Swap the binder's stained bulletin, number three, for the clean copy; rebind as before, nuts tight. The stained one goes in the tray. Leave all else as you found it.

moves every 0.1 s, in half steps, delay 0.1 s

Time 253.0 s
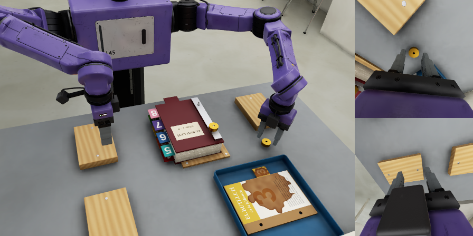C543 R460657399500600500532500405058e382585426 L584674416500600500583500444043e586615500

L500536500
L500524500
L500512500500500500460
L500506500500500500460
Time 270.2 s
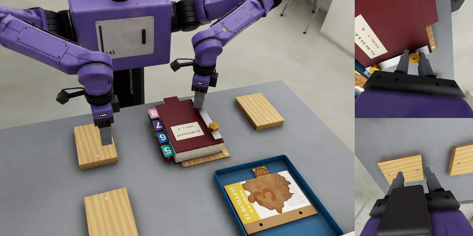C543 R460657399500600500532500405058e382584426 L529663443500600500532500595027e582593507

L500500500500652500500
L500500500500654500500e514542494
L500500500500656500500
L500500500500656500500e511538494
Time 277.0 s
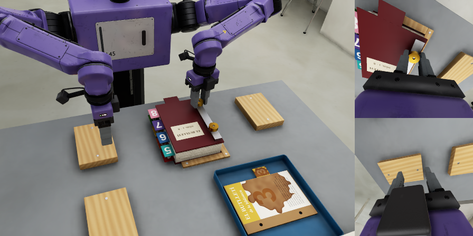C543 R460657399500600500532500405058e382585427 L529663443500600500590500543028e584598506

L500500500499656501500
L500500500500656500500
L500500500501656501500e510534496
L500500500501656501500
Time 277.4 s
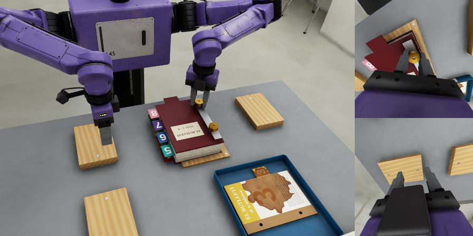C543 R460657399500600500532500405058e382585427 L529663443500600500593499462028e586604505

L500500500501656501500
L500500500499654501500e506536494
L500500500499654501500
L500500500500656503500
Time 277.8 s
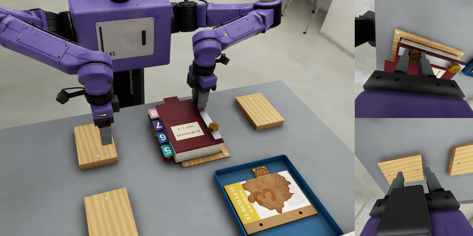C543 R460657399500600500532500405058e382585427 L529663443500600500535500406028e587608504

L500500500500656500500e506532497
L500500500500656500500
L500500500500656500500
L500500500500656500500e504532496
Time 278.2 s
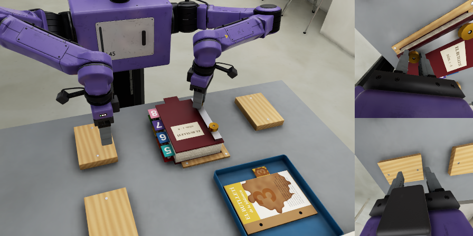C543 R460657399500600500532500405058e382585427 L529663443500600500455500411028e587613503

L500500500500656500500
L500500500500656500500e503534494
L500500500500656500500
L500500500500656500500e501540493
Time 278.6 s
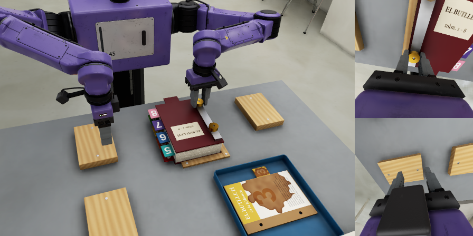C543 R460657399500600500532500405058e382585427 L529663443500600500404500473028e588618503

L500500500500654500500
L500500500500654500500
L500500500500654500500
L500500500500648500500e499534496
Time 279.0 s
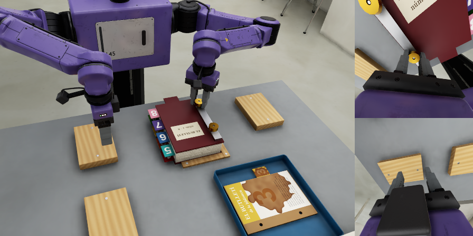C543 R460657399500600500532500405058e382585427 L529663443500600500415500553028e588624501

L500500500500610500500
L500500500500566500500
hold
hold
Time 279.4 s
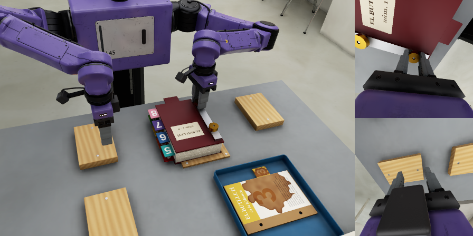C543 R460657399500600500532500405058e382584426 L529663443500600500457501590028e587628501

hold
hold
L500500500500454500512
L500500500500408500500
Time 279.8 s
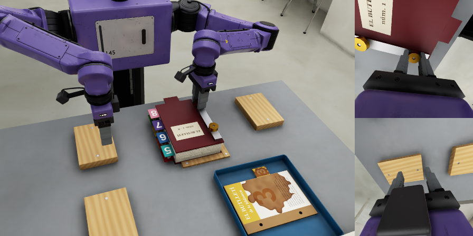C543 R460657399500600500532500405058e382584426 L529663443500600500458501591030e587628501

L500500500500370500500e504470507
L500500500500354500500
L500500500500348500500
L500500500500346500500e502466507
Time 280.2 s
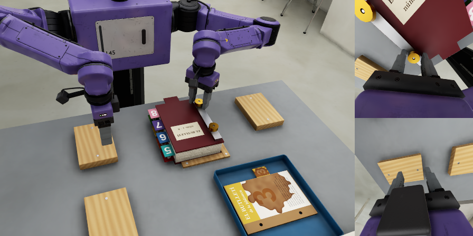C543 R460657399500600500532500405058e382584426 L529663443500600500412500547040e587624501

L500500500500344500500
L499498501500344500500e500472506
L499498501500344500500
L500498500500344500500
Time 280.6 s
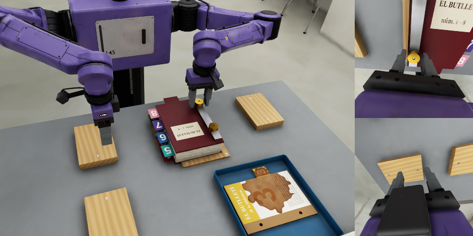C543 R460657399500600500532500405058e382584426 L529663443500600500406500467040e588619502

L500500500500344500500e499470507
L500500500500344500500
L500500500501344499500e499474504
L500500500501346499500
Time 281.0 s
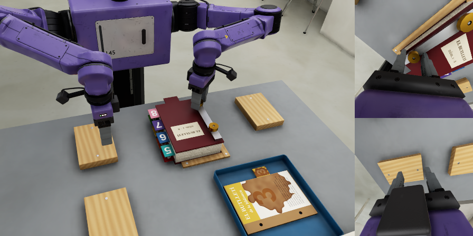C543 R460657399500600500532500405058e382584426 L529663443500600500461499408040e588614503

L500500500501346499500
L500500500500344500500e494474503
L500498500500344500500
L501498501500344500500
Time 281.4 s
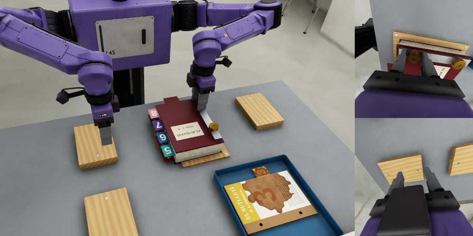C543 R460657399500600500532500405058e382584426 L529663443500600500541500409040e587609504

L501498501500344500500e493466507
L500500500500344500500
L500500500500346500500e492470503
L500500500501346499500
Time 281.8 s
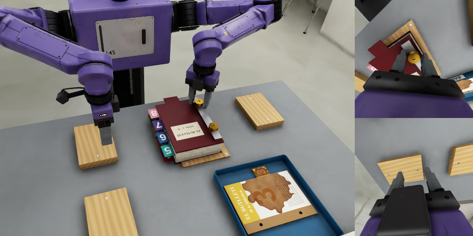C543 R460657399500600500532500405058e382584426 L529663443500600500595500469040e586604505

L500500500500344500500e490468504
L500500500500344500500
L500500500500344500500e489468506
L500500500500344500500
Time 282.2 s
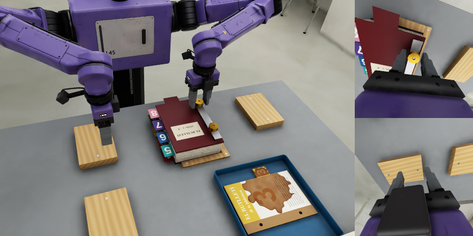C543 R460657399500600500532500405058e382584426 L529663443500600500587500549040e584599506

L500498500500344500500e485464505
L500498500500352500500
L500498500500392500500
L500500500500444500460
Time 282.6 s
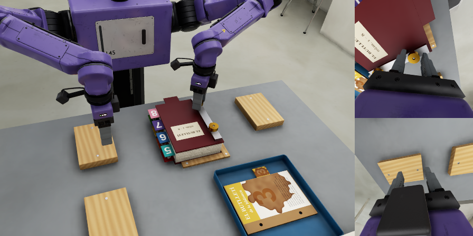C543 R460657399500600500532500405058e382584426 L529663443500600500525500597040e582593506

L500500500500518500500e504510499
L500500500500580500500
L500500500500624500500e517538494
L500500500500644500500
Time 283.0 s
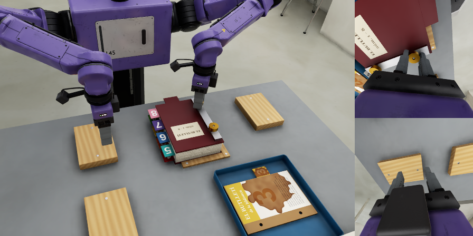C543 R460657399500600500532500405058e382585426 L529663443500600500532500595029e582592506

L500500500500652500500e517542494
L500500500500654500500
L500500500500656500500
L500500500500656500500e510538493
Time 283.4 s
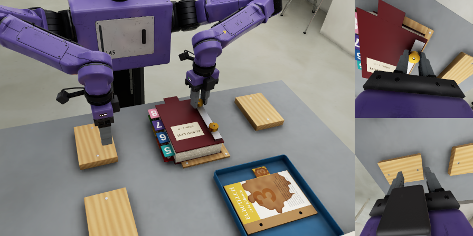C543 R460657399500600500532500405058e382584426 L529663443500600500590500543029e584598506

L500500500500656500500
L500500500500656500500
L500500500500656500500e508532497
L500500500500656500500
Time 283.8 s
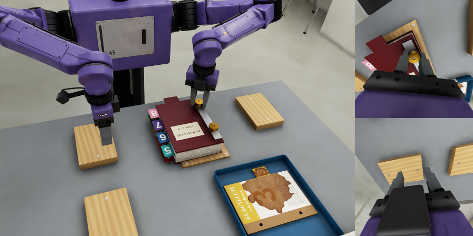C543 R460657399500600500532500405058e382584426 L529663443500600500593500462029e586604505

L500500500500656500500e507534496
L500500500501656501500
L500500500501656501500e507534496
L500500500501656501500
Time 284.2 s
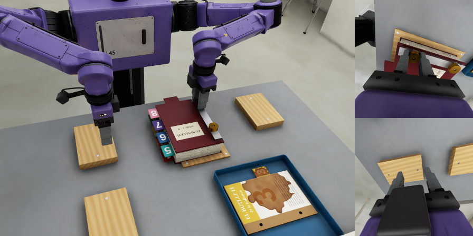C543 R460657399500600500532500405058e382584426 L529663443500600500535499406029e587608504

L499500501501656501500e504536493
L499500501500656500500
L499500501500656500500
L499500501500656500500e501534493
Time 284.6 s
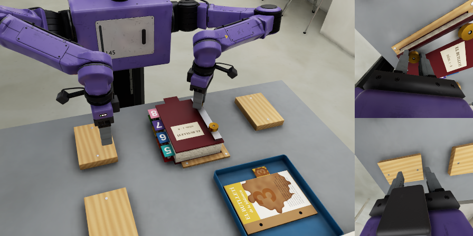C543 R460657398500600500532500405058e382584426 L529663443500600499455500411029e588614503

L499500501500656500500
L499500501500656500500
L499500501500656500500
L499500501500656500500e500532494
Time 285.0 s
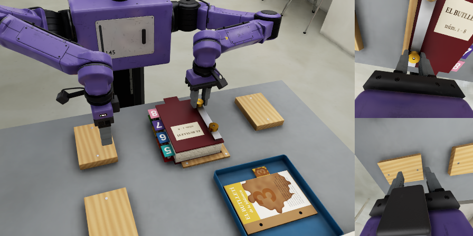C543 R460657398500600500532500405058e382584426 L529663443500600499404500473029e588618503

L499500501500658500500
Re500502500 L499500501500658500500e497538492
L499500501500658500500
L500500500500650500500
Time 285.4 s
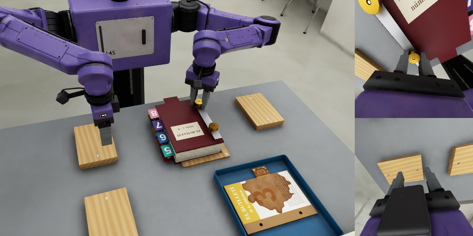C543 R460657398500600500532500405058e382585426 L529663443500600499415500552029e588623502

L500500500500612500500
hold
hold
hold
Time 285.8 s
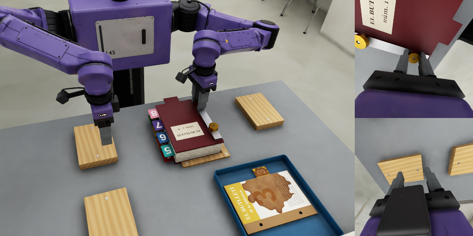C543 R460657399500600500532500405058e382584426 L529663443500600499456501590029e587627501

hold
hold
L500500500500458500511e500496500
L500500500500410500500
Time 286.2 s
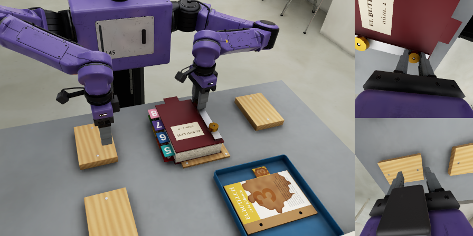C543 R460657399500600500532500405058e382585426 L529663443500600499458501591029e587627501

L500500500500370500500
L500500500500354500500e503472506
L500500500500348500500
L500500500500346500500
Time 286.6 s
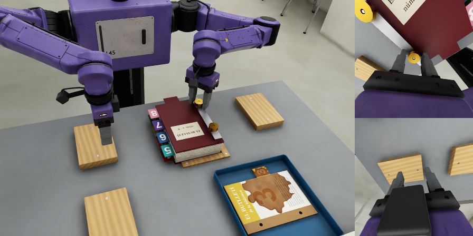C543 R460657399500600500532500405058e382585426 L529663443500600499412500548040e588624501

L501500501500344500500
L501500501500352500500e499472504
L500500500500390500500
L500500500500442500460
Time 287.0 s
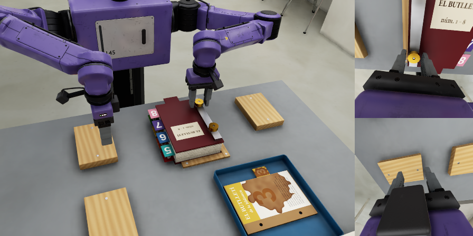C543 R460657399500600500532500405058e382584426 L529663443500600499405500469040e588619503

L500500500500516500500
L500500500500578500500
L500500500500620500500e500528494
L500500500500640500500
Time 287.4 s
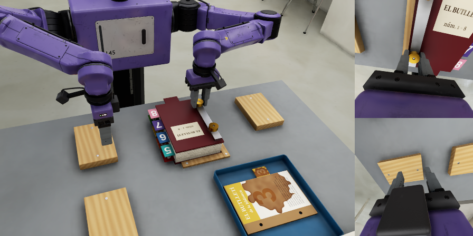C543 R460657399500600500532500405058e382585426 L529663443500600499403500475027e588618503

L500500500500648500500
L500500500500644500500
L500500500501608501500
L500500500501566501500
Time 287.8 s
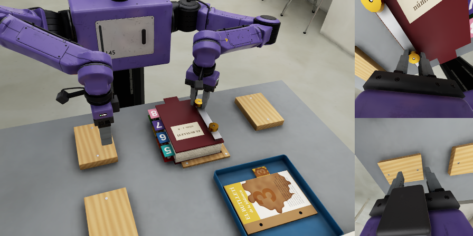C543 R460657399500600500532500405058e382584426 L529663443500600499412501547029e588623502

hold
L500500500500514500500
hold
hold
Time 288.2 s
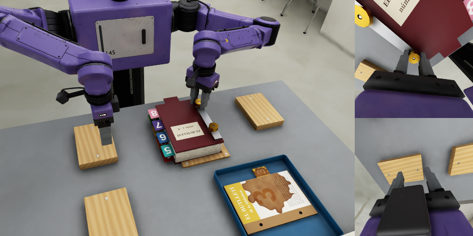C543 R460657399500600500532500405058e382584426 L529663443500600500422500563029e588624501

hold
Re500500500 L500500500500530500500e499514499
L500500500500554500500
L500500500500554500500
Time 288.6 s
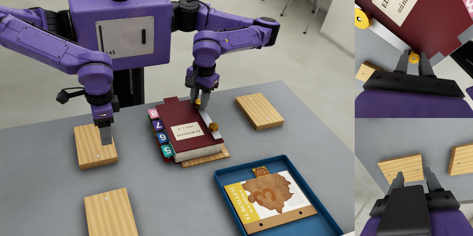C543 R460657399500600500532500405058e382585426 L529663443500600500427500568029e588624501

L500500500500536500500
hold
hold
hold
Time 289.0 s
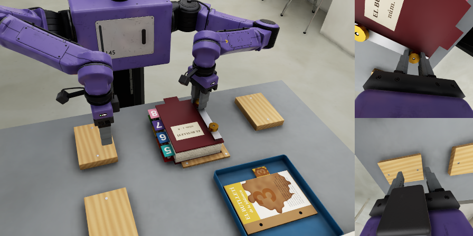C543 R460657399500600500532500405058e382585426 L529663443500600500442500581028e587626501

hold
L500500500500500500522
hold
hold
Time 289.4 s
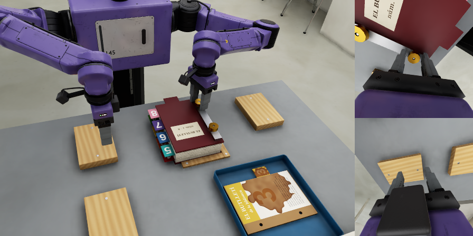C543 R460657399500600500532500405058e382585426 L529663443500600500442500582050e587626501

hold
L500496500
L500478500
L503456500500500500505
L518438501500494500500
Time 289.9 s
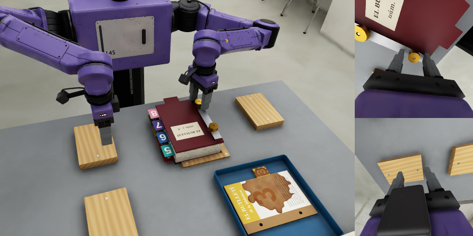C543 R460657399500600500532500405058e382585426 L529662443500600500442500582050e587626501

L538432501500486500509
L566438500500472500500
L592450500500462500510e512480551
L612458499500454500500e514488561
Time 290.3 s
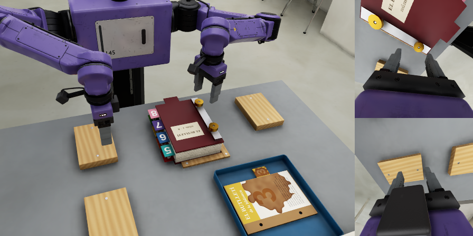C543 R459657399500600500532500405058e382585426 L535652443500600500435500576074e588620503

L620462499500452500510
L623462499500450500500
L620464499500452500507
L612468499500454500500
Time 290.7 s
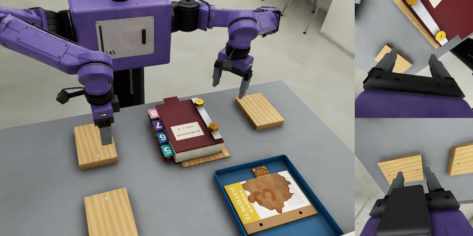C543 R460657399500600500532500405058e382585426 L554646442500600500418500557091e590618512

L600472499501460499503
L578478500501468499500
L558484500501476499500
L534490499
